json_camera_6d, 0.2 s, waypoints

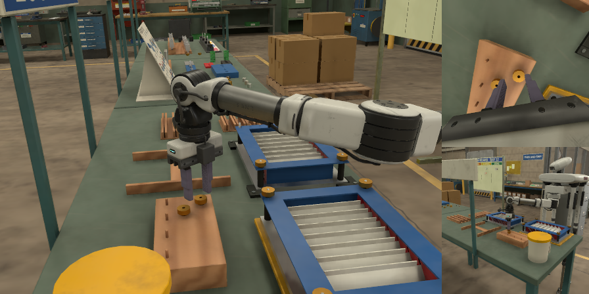R -49 93 888, 3 93 36, 75 -26 61, 40. Base. Camera 488, -3 -93 -36
{"arm": {"position": [-0.049, 0.093, 0.888], "rotation": [-0.658, -0.248, 0.711, 0.752, -0.259, 0.606], "gripper": 0.040}, "base": [0.000, 0.000, 0.000]}

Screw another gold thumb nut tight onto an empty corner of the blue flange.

{"arm": {"position": [-0.047, 0.092, 0.892], "rotation": [-0.779, -0.199, 0.595, 0.626, -0.298, 0.720], "gripper": 0.040}, "base": [0.000, 0.000, 0.000]}
